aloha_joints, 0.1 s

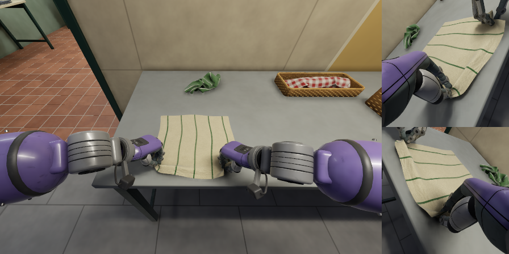R joints 85 63 -85 137 31 -56 51, 395 -118 14, 2 1 -100, 83 56 2, 0, tips 16 44 121, 21 57 125, 4 59 124, -12 57 122. L joints 85 62 -80 136 37 -58 47, 405 115 31, 2 -1 -100, -82 57 -2, 0, tips 16 -44 122, 22 -57 126, 4 -54 124, -12 -51 122. Torso joints 385. Base. Head 0 49. Camera 179 0 461, 66 0 -75, 0 -100 0
[1.484, 1.086, -1.405, 2.377, 0.638, -1.018, 0.827, 0.00, 0.016, -0.044, 0.122, 0.022, -0.057, 0.126, 0.004, -0.054, 0.124, -0.012, -0.051, 0.122, 1.487, 1.105, -1.491, 2.384, 0.542, -0.977, 0.891, 0.00, 0.016, 0.044, 0.121, 0.021, 0.057, 0.125, 0.004, 0.059, 0.124, -0.012, 0.057, 0.122, 0.385, 0.000, 0.000, 0.000, 0.001, 0.850]

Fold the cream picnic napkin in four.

[1.484, 1.086, -1.405, 2.377, 0.637, -1.018, 0.827, 0.00, 0.017, -0.055, 0.118, 0.021, -0.046, 0.121, 0.004, -0.052, 0.123, -0.012, -0.051, 0.122, 1.494, 1.101, -1.490, 2.384, 0.556, -0.989, 0.886, 0.00, 0.017, 0.051, 0.118, 0.021, 0.050, 0.122, 0.004, 0.058, 0.124, -0.012, 0.055, 0.122, 0.385, 0.000, 0.000, 0.000, 0.002, 0.849]
